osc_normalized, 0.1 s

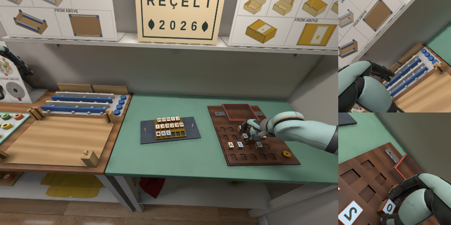R 512 -401 33, 0 -1 -100, 100 -9 0, 22, tips 12 20 104, 20 55 105, 5 55 105. L 523 303 328, 0 1 -100, -100 0 0, 81, tips 13 10 103, 18 -89 104, 3 -90 105. Base. Camera 206 -12 509, 70 -11 -70, -13 -99 3

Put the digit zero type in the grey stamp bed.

[0.002, 0.005, 0.054, 0.000, 0.000, 0.000, 0.86, 0.006, 0.041, -0.012, -0.005, -0.010, -0.008, 0.000, -0.013, -0.008, 0.000, 0.000, 0.000, 0.000, 0.000, 0.000, -1.00, 0.000, 0.000, 0.000, 0.000, 0.000, 0.000, 0.000, 0.000, 0.000, 0.000, 0.000, 0.000]
